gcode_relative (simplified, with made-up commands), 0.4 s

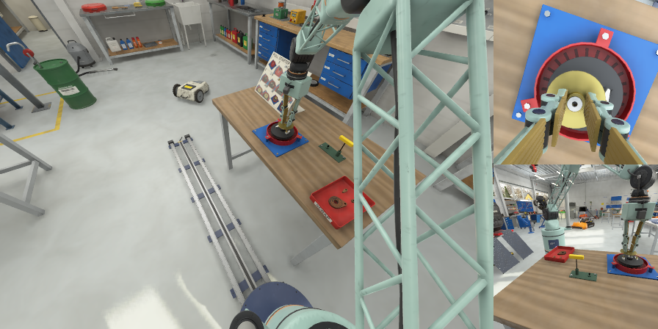R 808 491 125, -1 -1 -100, 26 97 -2, 27. Base. Camera 43 252 696, 52 34 -78, 55 -83 0

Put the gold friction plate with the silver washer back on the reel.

G91 G1 X4.6 Y9.8 Z-2.2 A0.0 B0.2 C2.5 S0.0
